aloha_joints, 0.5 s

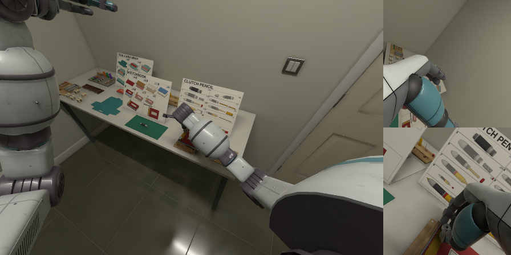R joints 30 20 -23 98 -4 -92 58, 703 -242 79, 0 2 -100, 78 -62 -1, 10, tips 21 43 152, 33 74 154, 8 72 153. L joints 63 13 -18 118 26 -89 98, 717 18 692, 47 -83 -30, -86 -51 4, 119, tips 21 14 152, 30 -130 154, 6 -130 154. Torso joints 568. Base. Head -22 46. Camera 103 -30 749, 64 -26 -72, -38 -93 0
[1.097, 0.234, -0.317, 2.064, 0.453, -1.556, 1.718, 1.00, 0.021, 0.014, 0.152, 0.030, -0.130, 0.154, 0.006, -0.130, 0.154, 0.523, 0.350, -0.401, 1.716, -0.064, -1.612, 1.015, 0.08, 0.021, 0.043, 0.152, 0.033, 0.074, 0.154, 0.008, 0.072, 0.153, 0.568, 0.000, 0.000, 0.000, -0.386, 0.803]

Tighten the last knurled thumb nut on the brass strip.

[1.096, 0.234, -0.317, 2.065, 0.453, -1.556, 1.718, 1.00, 0.021, 0.013, 0.152, 0.030, -0.130, 0.154, 0.006, -0.130, 0.154, 0.578, 0.205, -0.372, 1.598, -0.314, -1.851, 1.308, 0.00, 0.023, 0.054, 0.149, 0.032, 0.067, 0.152, 0.008, 0.067, 0.151, 0.568, 0.000, 0.000, 0.000, -0.388, 0.803]
